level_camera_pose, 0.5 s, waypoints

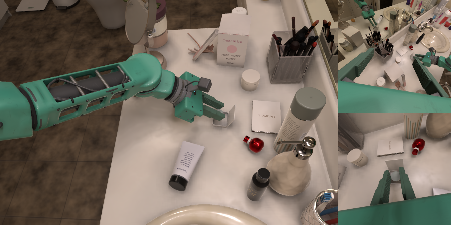R 74 601 398, 76 65 -3, -4 0 -100, 23. L 145 314 669, 42 57 -70, -87 5 -49, 104. Base. Camera 642, -9 82 56, 99 11 0
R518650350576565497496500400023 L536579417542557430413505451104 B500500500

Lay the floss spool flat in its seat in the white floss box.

R519654350576565497496500400021
